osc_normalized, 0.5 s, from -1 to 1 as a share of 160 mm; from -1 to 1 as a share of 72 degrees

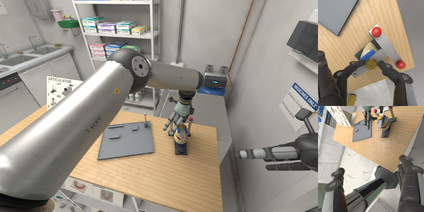R 393 -187 365, 20 64 -74, 42 -74 -52, 126, tips 0 -75 145, 23 74 147, 0 74 147, -23 74 147. L 671 28 163, 2 3 -100, 84 -55 0, 30, tips 0 26 144, 23 -102 130, 0 -22 146, -23 -102 130. Base. Camera 140 18 695, 76 19 -62, 24 -97 0

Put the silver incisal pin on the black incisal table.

[-0.001, 0.002, 0.001, 0.000, 0.000, 0.000, -1.00, 0.000, 0.000, 0.000, 0.000, 0.000, 0.000, 0.000, 0.000, 0.000, 0.000, 0.000, 0.000, 0.133, 0.474, 0.430, 0.062, -0.031, -0.070, 0.53, 0.000, 0.035, 0.014, 0.000, -0.016, -0.010, 0.000, -0.062, 0.027, 0.000, -0.033, -0.026, 0.000, 0.000, 0.000]
